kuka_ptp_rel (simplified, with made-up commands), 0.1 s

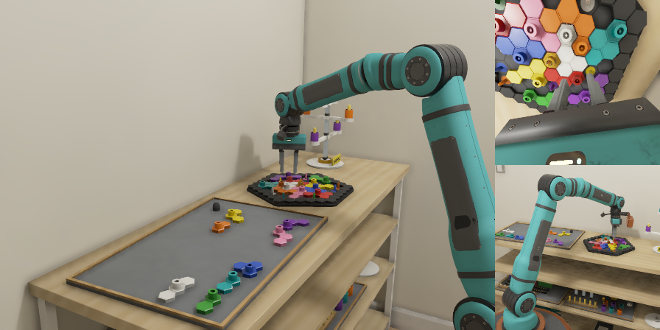R joints 45 18 92 0 70 44, 596 -536 63, 0 0 -100, 100 2 0, 34. Camera 433 1058 511, 18 -95 -26, -98 -19 0

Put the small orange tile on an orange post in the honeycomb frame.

PTP_REL {A1 -1.53, A2 -0.97, A3 0.94, A4 0.00, A5 0.02, A6 2.56}
GRIP(35.5)
